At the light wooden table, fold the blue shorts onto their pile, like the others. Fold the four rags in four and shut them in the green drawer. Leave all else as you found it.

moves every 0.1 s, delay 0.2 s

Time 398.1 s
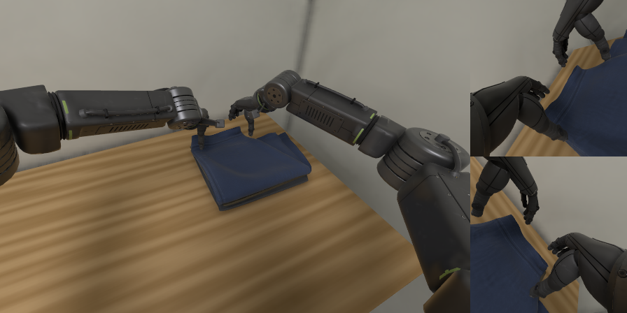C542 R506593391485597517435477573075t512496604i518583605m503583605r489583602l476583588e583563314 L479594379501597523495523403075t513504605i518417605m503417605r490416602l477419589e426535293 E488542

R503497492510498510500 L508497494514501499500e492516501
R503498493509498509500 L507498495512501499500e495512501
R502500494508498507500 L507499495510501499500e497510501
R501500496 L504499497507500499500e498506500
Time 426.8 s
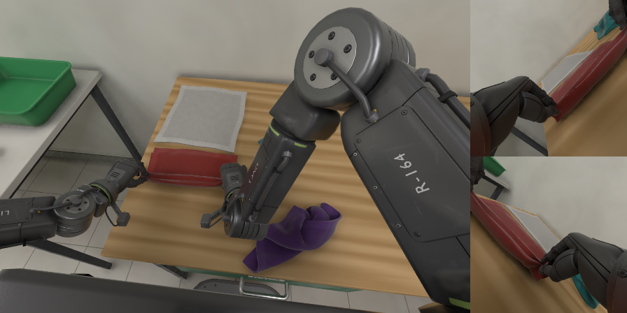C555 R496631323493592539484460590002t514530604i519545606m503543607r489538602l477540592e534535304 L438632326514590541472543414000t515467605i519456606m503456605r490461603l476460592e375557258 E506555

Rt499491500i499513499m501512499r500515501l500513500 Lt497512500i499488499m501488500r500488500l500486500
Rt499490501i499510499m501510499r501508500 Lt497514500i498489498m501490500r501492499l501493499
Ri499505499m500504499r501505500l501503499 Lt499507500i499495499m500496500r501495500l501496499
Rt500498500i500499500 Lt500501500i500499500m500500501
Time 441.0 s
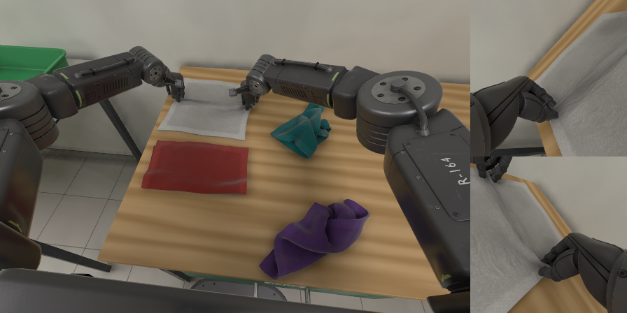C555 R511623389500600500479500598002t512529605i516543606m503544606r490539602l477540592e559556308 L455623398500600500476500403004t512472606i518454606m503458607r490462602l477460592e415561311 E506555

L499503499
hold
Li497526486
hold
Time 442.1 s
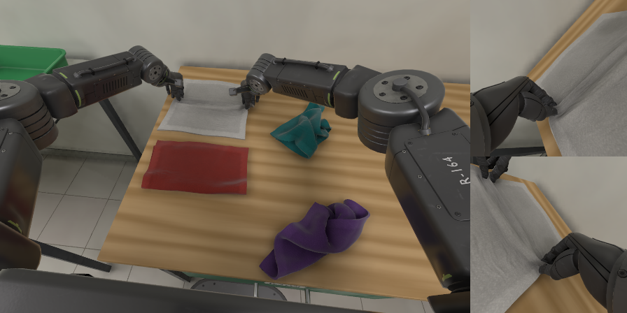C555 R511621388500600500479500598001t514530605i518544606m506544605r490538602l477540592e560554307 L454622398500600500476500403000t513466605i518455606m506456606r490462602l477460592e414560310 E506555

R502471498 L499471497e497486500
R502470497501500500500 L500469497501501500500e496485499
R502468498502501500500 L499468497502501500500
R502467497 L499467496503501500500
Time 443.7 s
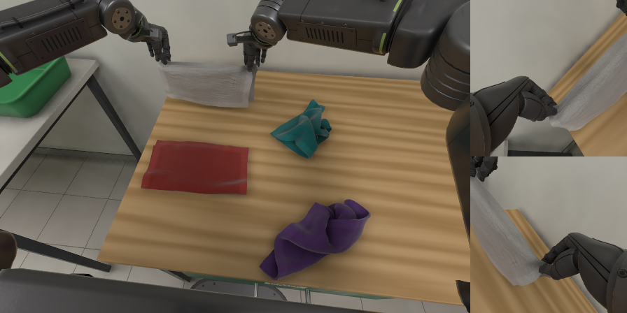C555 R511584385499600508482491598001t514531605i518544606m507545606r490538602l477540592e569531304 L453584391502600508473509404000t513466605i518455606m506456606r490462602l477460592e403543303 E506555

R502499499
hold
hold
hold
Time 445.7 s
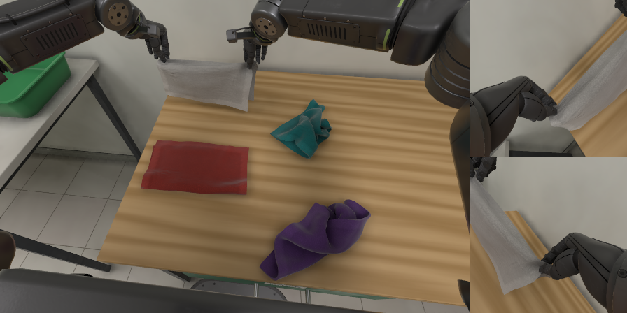C555 R511583385498600509482491598001t514531605i518544606m507545606r490538602l477540592e569531304 L453583391503600508473509404000t513466605i518455606m506456606r490462602l477460592e403543303 E506555

hold
hold
hold
hold
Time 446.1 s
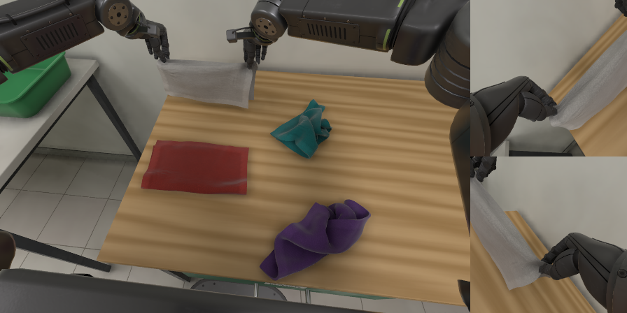C555 R511583385498600509482491598001t514531605i518544606m507545606r490538602l477540592e569531304 L453583391503600508473509404000t513466605i518455606m506456606r490462602l477460592e403543303 E506555

hold
hold
hold
hold
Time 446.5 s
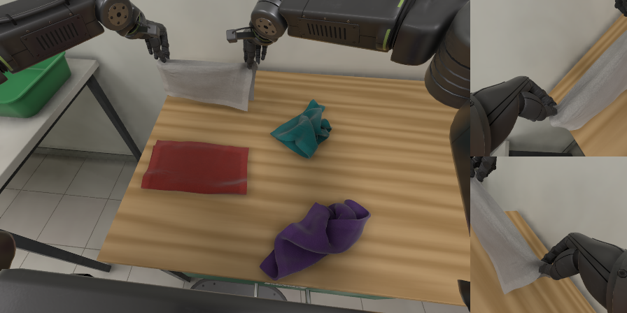C555 R511583385498600509482491598001t514531605i518544606m507545606r490538602l477540592e569531304 L453583391503600508473509404000t513466605i518455606m506456606r490462602l477460592e403543303 E506555

hold
hold
hold
hold
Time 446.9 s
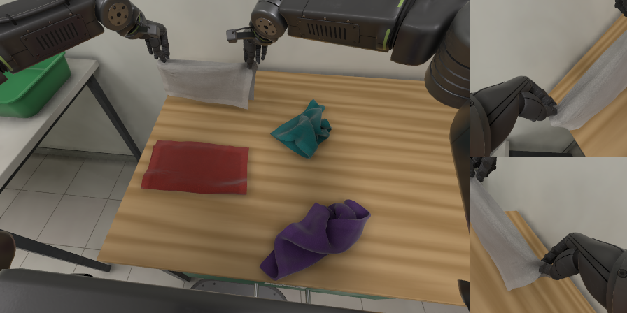C555 R511583385498600509482491598001t514531605i518544606m507545606r490538602l477540592e569531304 L453583391503600508473509404000t513466605i518455606m506456606r490462602l477460592e403543303 E506555

hold
hold
hold
hold
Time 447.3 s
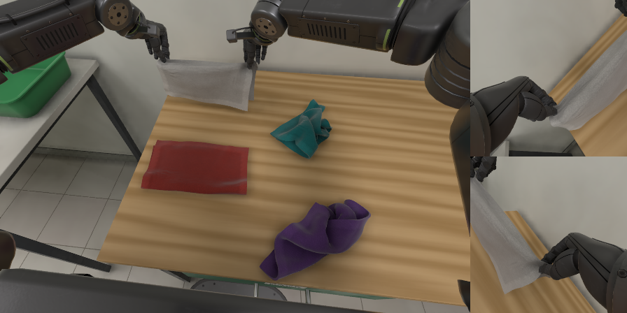C555 R511583385498600509482491598001t514531605i518544606m507545606r490538602l477540592e569531304 L453583391503600508473509404000t513466605i518455606m506456606r490462602l477460592e403543303 E506555

B498500500
B491500500
B479500500
B465500500
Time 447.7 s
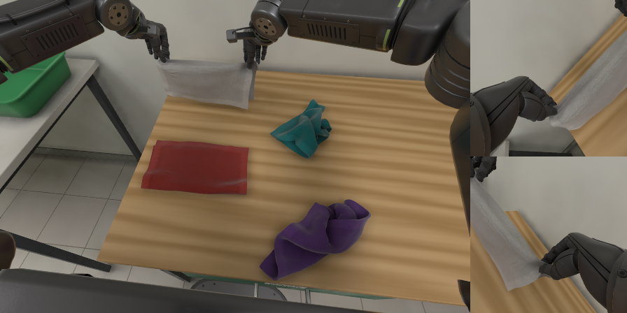C555 R511583385498600508482491598001t514531605i518544606m507545606r490538602l477540592e569531303 L453583391503600508473508404000t513466605i518455606m506456606r490462602l477460592e402543301 E506555

B454500501
L499496494 B445500501
B439499501
B434499500
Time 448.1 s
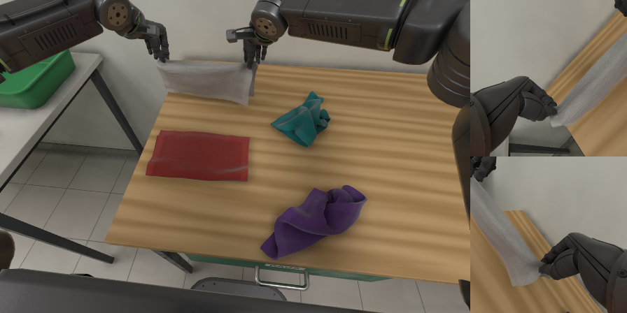C555 R511583384498600509482491598001t514531605i518544606m507545606r490538602l477540592e569530300 L453583390502600508473509404000t513466605i518455606m506456606r490462602l477460592e402543298 E506555

B433500500
B435500500
B440500501
B447499501
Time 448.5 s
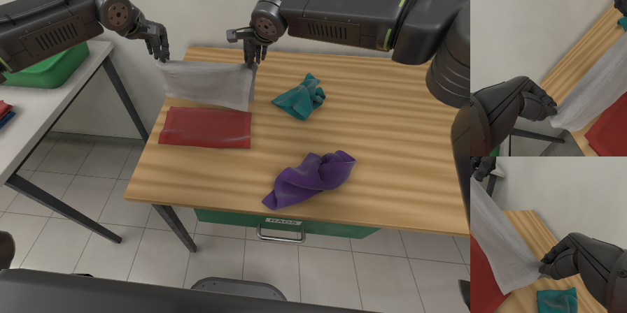C555 R511583385498600509482491598001t514531605i518544606m507545606r490538602l477540592e569531301 L453583391502600508473509404000t513466605i518455606m506456606r490462602l477460592e402543299 E506555

B456500501
B467500500
B479500500
hold
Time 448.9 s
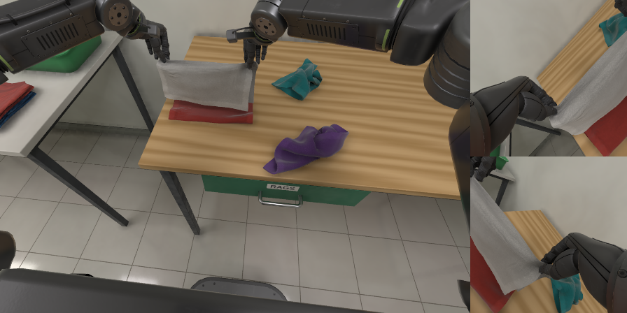C555 R511583385498600509482491598001t514531605i518544606m507545606r490538602l477540592e569531304 L453583391503600508473509404000t513466605i518455606m506456606r490462602l477460592e403543303 E506555

hold
hold
hold
hold
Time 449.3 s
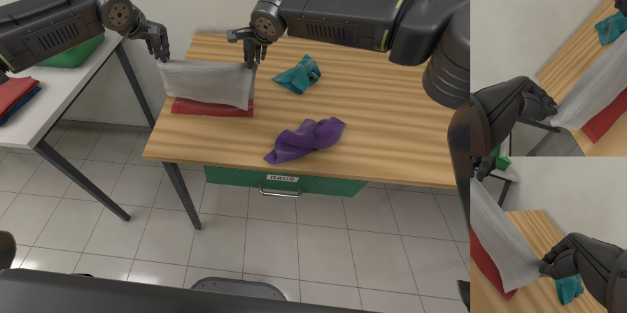C555 R511583385498600508482491598001t514531605i518544606m507545606r490538602l477540592e569531304 L453583391503600508473508404000t513466605i518455606m506456606r490462602l477460592e403543303 E506555

hold
hold
hold
hold
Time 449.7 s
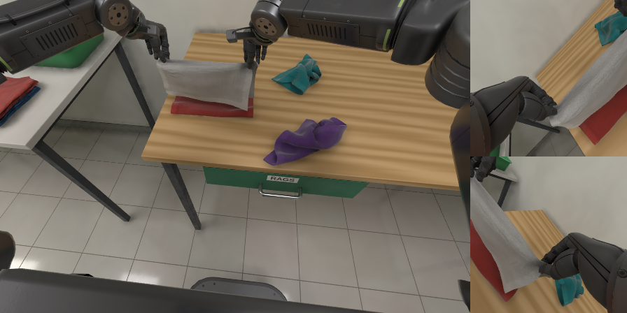C555 R511583385498600509482491598001t514531605i518544606m507545606r490538602l477540592e569531304 L453583391503600508473509404000t513466605i518455606m506456606r490462602l477460592e402543303 E506555

hold
hold
R501499498 L501499498
E499495
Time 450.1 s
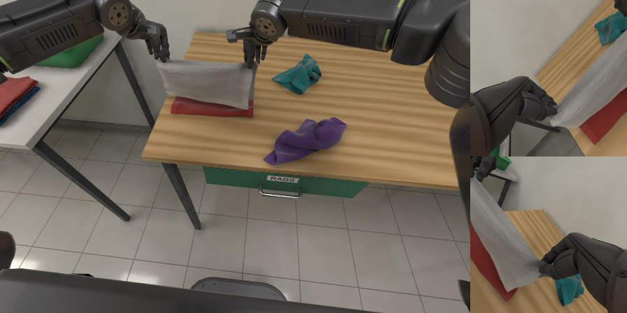C555 R511583385498600509482491598001t514531605i518544606m507545606r490538602l477540592e569531304 L453583391503600508473509404000t513466605i518455606m506456606r490462602l477460592e402543302 E506555

E495483
L500499499 E492471
E492471
hold
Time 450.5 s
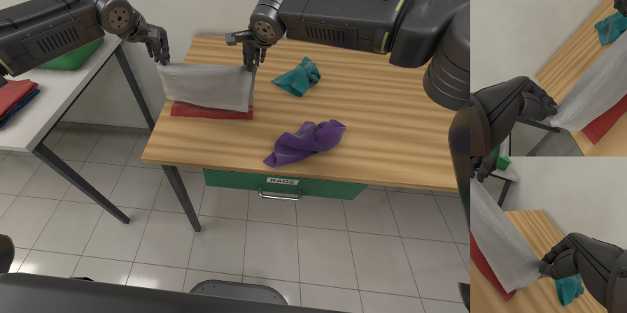C553 R510583384498600509481491598001t514531605i518544606m507545606r490538602l477540592e568531304 L452584390502600508474509404000t513466605i518455606m506456606r490462602l477460592e402544301 E505553

hold
hold
hold
hold
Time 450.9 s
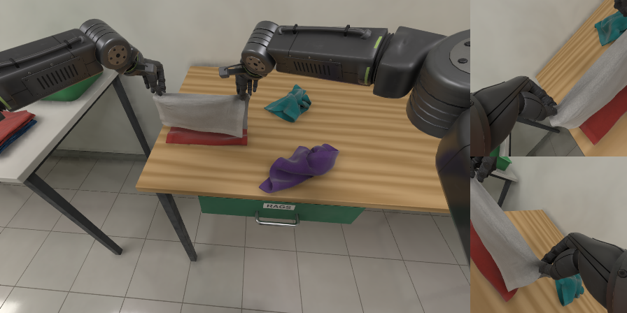C548 R506585383498600509479491597001t514531605i518544606m507545606r490538602l477540592e567533305 L448585387502600508476509403000t513466605i518455606m506456606r490462602l477460592e400545298 E504548

hold
hold
hold
R502499495 L500499495
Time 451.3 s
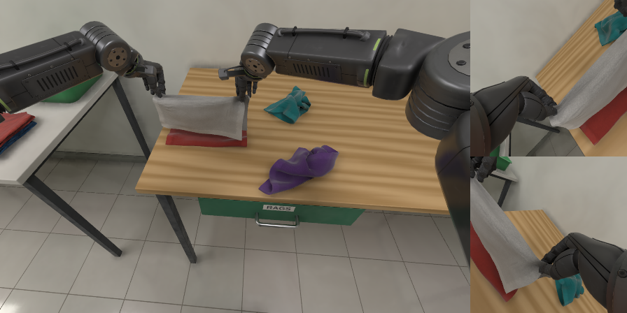C548 R506585383498600509479491597001t514531605i518544606m507545606r490538602l477540592e567533305 L448585387502600508476509403000t513466605i518455606m506456606r490462602l477460592e400545298 E504548

R502500491 L500499491
R502500487 L500499487
R502500485 L500499485
R502500484 L499500484
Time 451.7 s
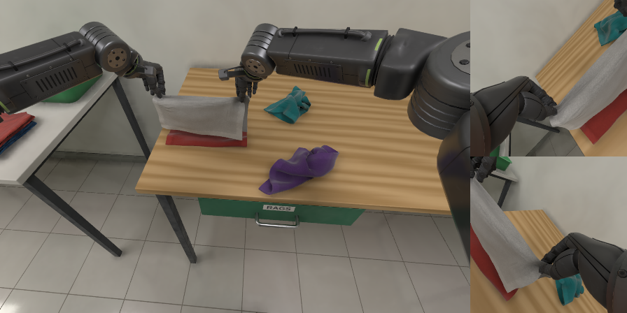C548 R506585382498600509479491597001t514531605i518544606m507545606r490538602l477540592e568532304 L448585386502600508476509403000t513466605i518455606m506456606r490462602l477460592e399545296 E504548

R502501483 L499501484
R501504483502501501500 L499503484502500500500
R501505484504502501500 L499505484504500499500
R501507485505502501500 L498507485505500499500
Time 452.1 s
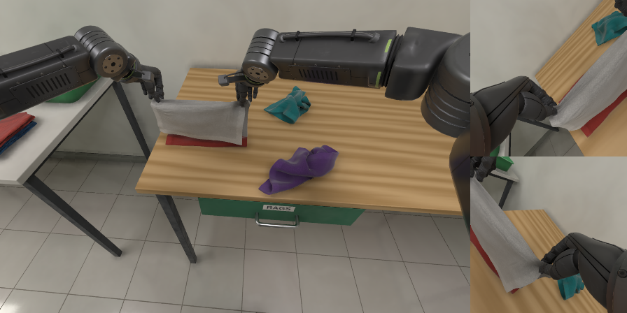C548 R506586377498600509479491597001t514531605i518544606m507545606r490538602l477540592e571531303 L448586381502600509476509403000t513466605i518455606m506456606r490462602l477460592e395546293 E504548

R501509486505502501500e505498498 L498508486505501499500
R501509488504502501500 L499509488504501499500
R501508490504502501500 L500508490504501499500
hold
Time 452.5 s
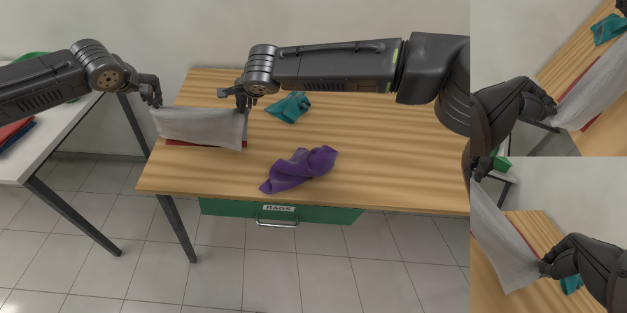C548 R506588372497599515482485597001t514531605i518544606m507545606r490538602l477540592e574530302 L448588376504599514476515404000t513466605i518455606m506456606r490462602l477460592e391548289 E504548

hold
hold
hold
hold
